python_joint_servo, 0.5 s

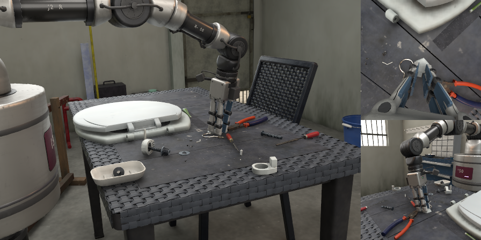R joints -6 83 34 12 68 63, 663 120 25, -10 18 -98, 88 47 0, 19. Torso joints 20. Camera 175 -869 356, 33 90 -27, 93 -36 -5
arm.servo_j([-0.110, 1.445, 0.600, 0.210, 1.185, 1.102])
arm.gripper.move(0.019)
torso.move(0.020)

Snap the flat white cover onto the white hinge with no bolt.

arm.servo_j([-0.111, 1.450, 0.596, 0.208, 1.182, 1.103])
arm.gripper.move(0.007)
